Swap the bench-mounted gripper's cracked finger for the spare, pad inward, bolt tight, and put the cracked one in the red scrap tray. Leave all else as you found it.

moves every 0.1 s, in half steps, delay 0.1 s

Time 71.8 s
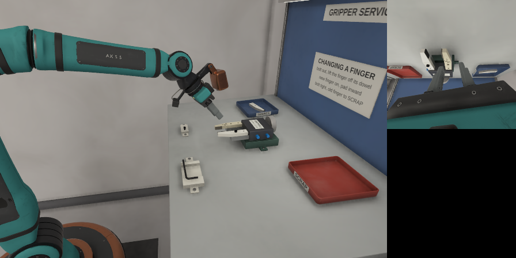C528 R520584428561579507479507598036

R521516494514516490500
hold
hold
hold
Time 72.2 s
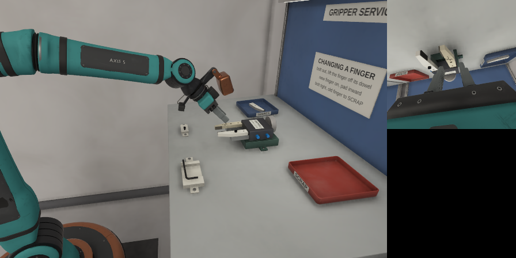C528 R524586427566575507489500599036

hold
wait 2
R506508501
R514516502
R522526502
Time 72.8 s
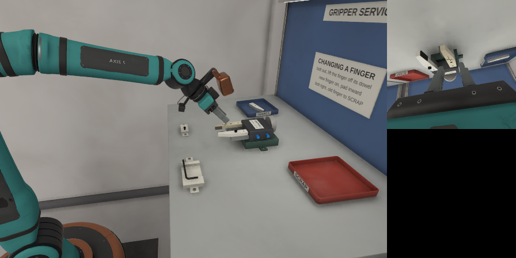C528 R525586427566575507489500599036

R526532503
R526530501
R522526500
R514518502
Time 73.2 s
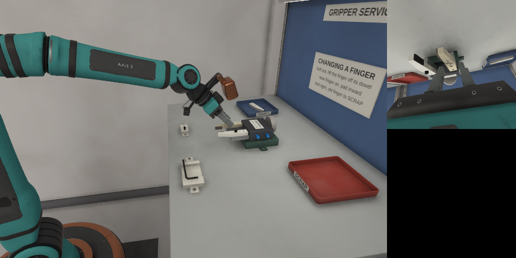C528 R529591427566575507489500599036

hold
hold
hold
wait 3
R498500500500500500464
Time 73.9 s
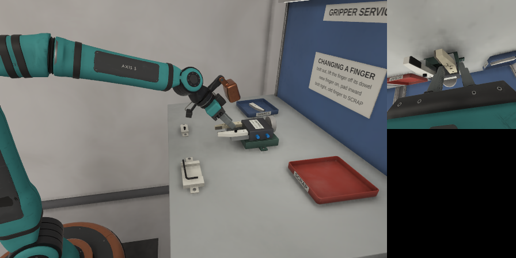C528 R530592427566575507489500599036

hold
hold
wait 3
R498486498
R498472498
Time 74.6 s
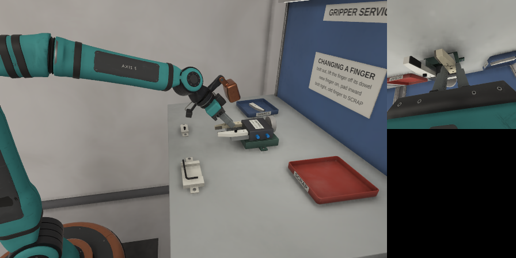C528 R530592427566575507489500599021

R500452496
R507442489
R528436469
R551438443500502500500
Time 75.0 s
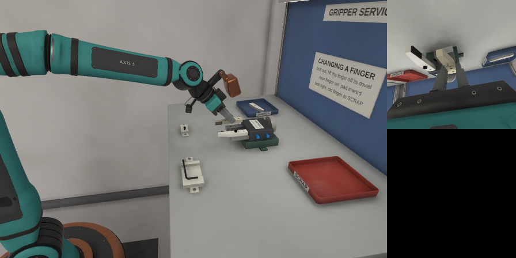C528 R531585426566575507489500599021

R578452414
R599468390500504500500
R610488377
R616502371500504500500
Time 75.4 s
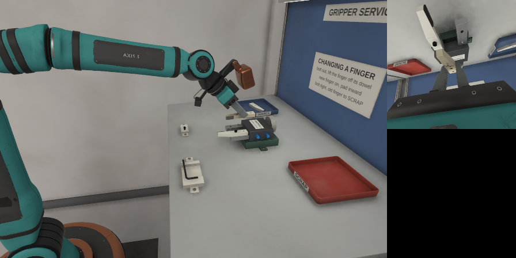C528 R543577413566575507490499599021

R615514371498504498500
R615524370498504498500
R614532372498504498500
R613540373
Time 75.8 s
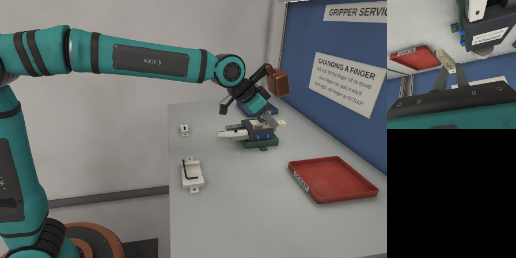C528 R562580393566575506492500600021

R611548375500504500500
R606554380
R592558397500504498500
R574558415498504498500
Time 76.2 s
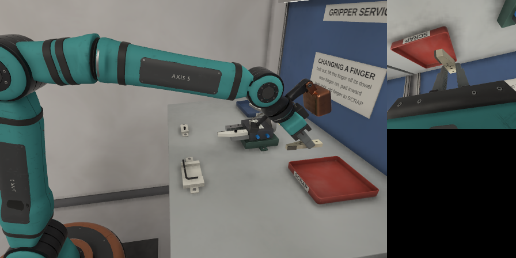C528 R580587373565576505493499600021

R550552443
R530544466
R513528483
hold
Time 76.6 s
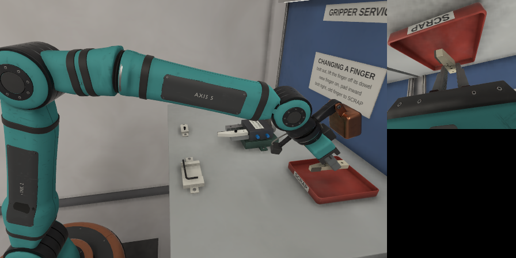C528 R589595364566575503495500600021

hold
R498502500
hold
hold
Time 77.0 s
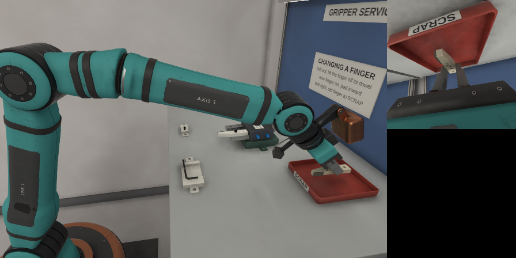C528 R589597363566575503495500600021

R498500502
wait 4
R496498502
hold
hold
R496508502
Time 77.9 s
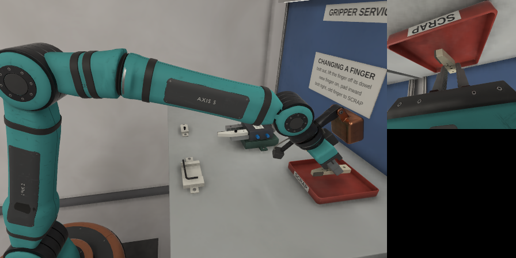C528 R589597363566575503495500600021

R498518502
R498526502
R498530502
R496530500
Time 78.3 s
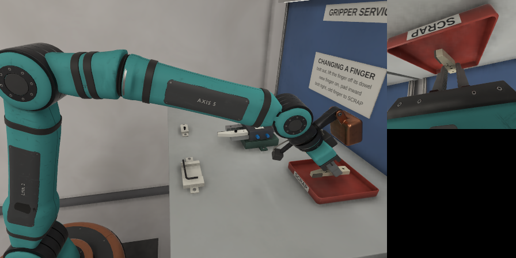C528 R589599363566575503495500600021

R496526500
hold
R498508500
hold
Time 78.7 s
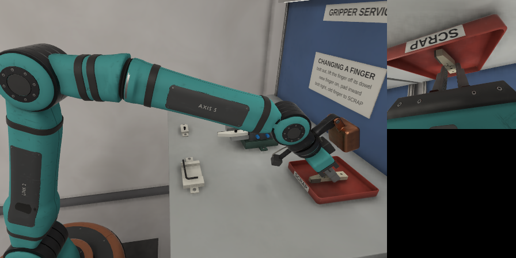C528 R589603363566575503495500600021

hold
hold
R496500502500500500515
hold
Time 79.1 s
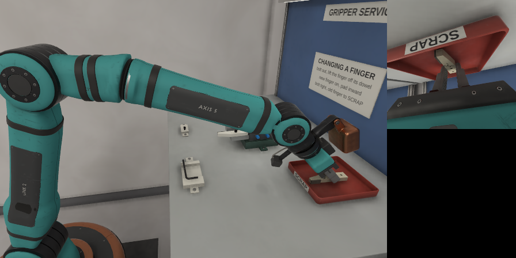C528 R589603363566575503495500600024

hold
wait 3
R490490499
R480478501
R472458505500498502500
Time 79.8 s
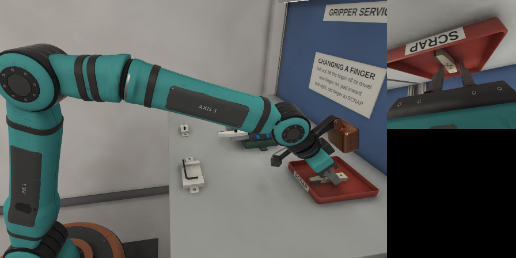C528 R589603363566575503495500600036

R469442514498494504500
R468426540493484510500
R465416572489470513500
R465414609486456519500
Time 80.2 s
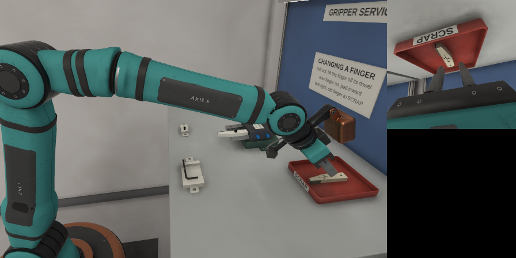C528 R584594367564577505490502599036

R467422635485444524500
R471434655485434526500
R474446665487428525500
R478456673490424522500
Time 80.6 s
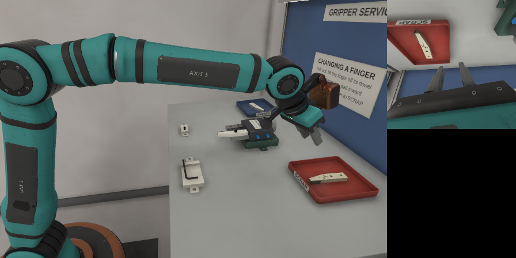C528 R579582387550585515461507592036

R479464677494420521500
R481474680498420518500
R483480681503418515500
R485488681507418513500
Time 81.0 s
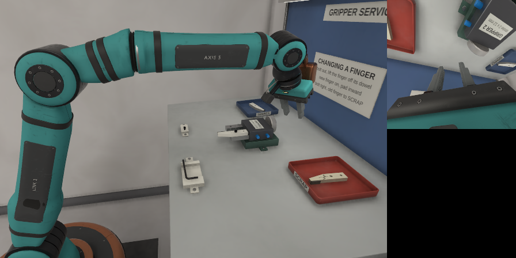C528 R576576415531591529426504567036

R485494681510418510500
R486504681514420508500
R486512680520422504500
R486522679524426502500
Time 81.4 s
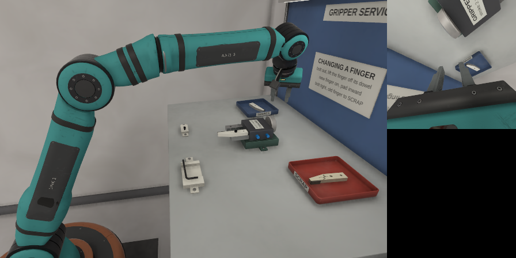C528 R574575444510590542404498528036

R488534675527428500500
R487550667526434499500
R488566656526442497500
R487578627522456497500
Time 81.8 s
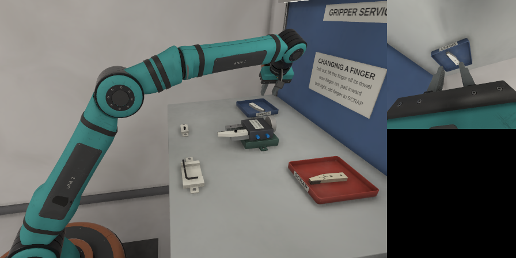C528 R573580471491584554401497489036

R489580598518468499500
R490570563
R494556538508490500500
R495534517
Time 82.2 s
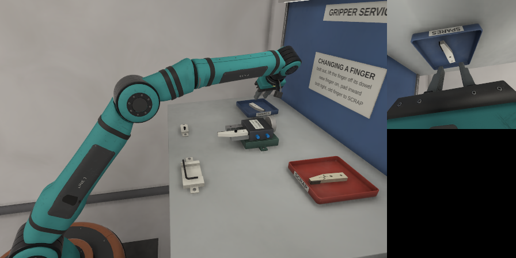C528 R571592486482579558404499472036

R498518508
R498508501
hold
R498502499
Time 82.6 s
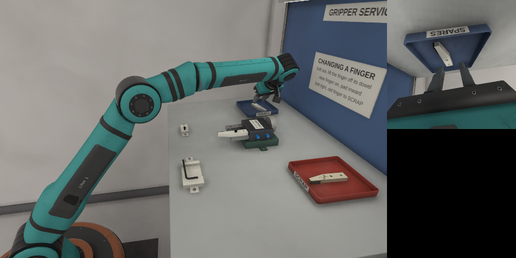C528 R571595488481578560404500471036

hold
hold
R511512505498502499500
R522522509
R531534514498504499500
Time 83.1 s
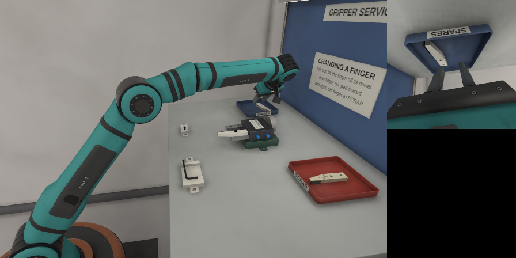C528 R573596488482579559404500471036

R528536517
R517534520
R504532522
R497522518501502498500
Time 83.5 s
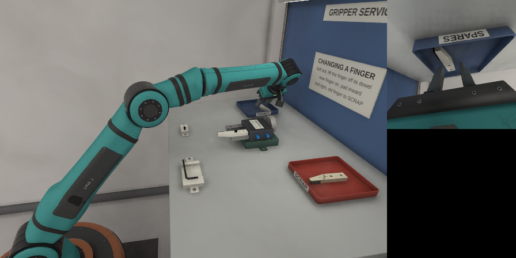C528 R577602491483579559404499472036

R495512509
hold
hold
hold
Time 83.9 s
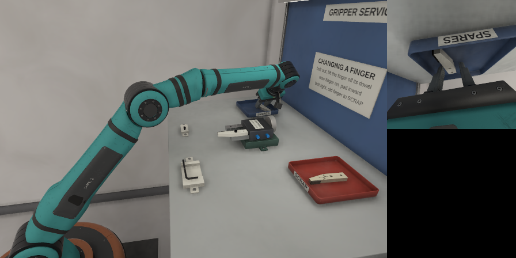C528 R576604492484579559404500473036

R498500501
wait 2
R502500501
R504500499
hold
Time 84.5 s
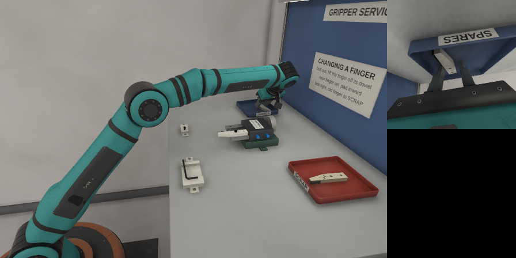C528 R577604493484579559404500473036

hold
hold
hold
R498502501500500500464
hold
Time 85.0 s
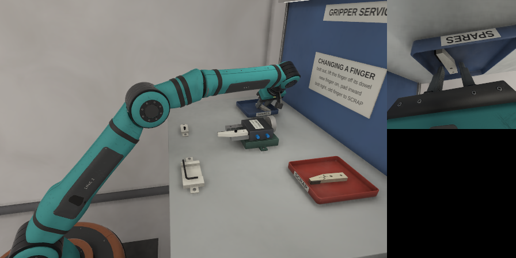C528 R577604493484579559404500473028

hold
R498500499
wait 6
R499488498
R497476495499502502500
R488460484495510503500
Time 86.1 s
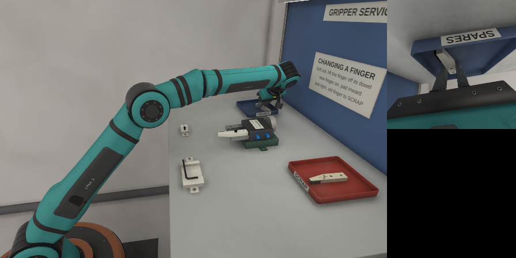C528 R577603493484579559404500473021

R473450470489520503500
R452442446482538504500
R433438425477554503500
R420442406473570503500
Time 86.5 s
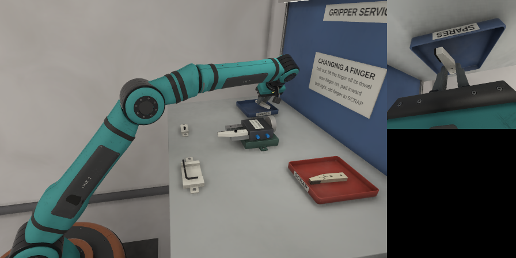C528 R573595487489582556401496486021

R410448392472580503500
R406454384474586500500
R404458380479592496500
R402462375484594494500
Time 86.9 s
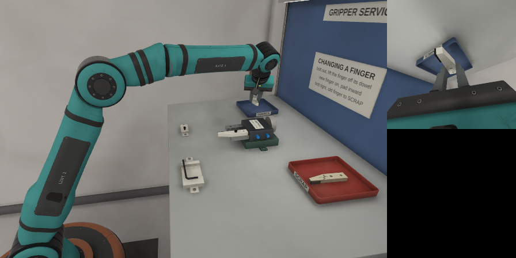C528 R559587471509589544405495530021

R400466373489598489500
R401472372497598486500
R401476372503598480500
R407486375509594478500
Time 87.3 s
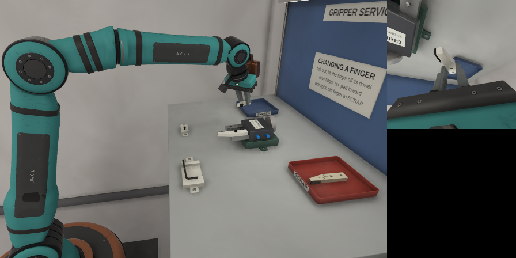C528 R544582451534590528433502574021

R415494382511588476500
R431510401513574478500
R447520420511560479500
R471532447509540484500
